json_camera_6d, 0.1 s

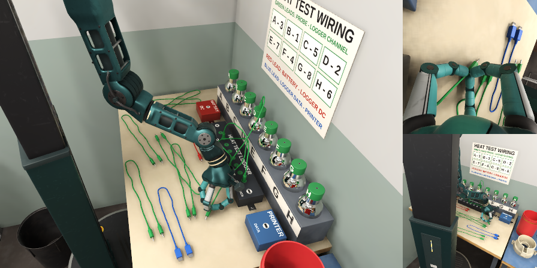R 25 238 926, -23 95 19, -96 -19 -19, 5, tips 0 -12 135, 8 5 134, -10 6 136. Base. Camera 797, 1 -76 -65
{"arm": {"position": [0.025, 0.238, 0.926], "rotation": [0.147, 0.230, -0.962, -0.962, -0.194, -0.193], "gripper": 0.005, "thumb": [0.000, -0.012, 0.135], "index": [0.008, 0.005, 0.134], "middle": [-0.010, 0.006, 0.136]}, "base": [0.000, 0.000, 0.000]}

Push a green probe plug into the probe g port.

{"arm": {"position": [0.025, 0.229, 0.918], "rotation": [0.147, 0.229, -0.962, -0.962, -0.194, -0.193], "gripper": 0.000, "thumb": [0.000, -0.008, 0.134], "index": [0.005, 0.003, 0.132], "middle": [-0.005, 0.003, 0.132]}, "base": [0.000, 0.000, 0.000]}
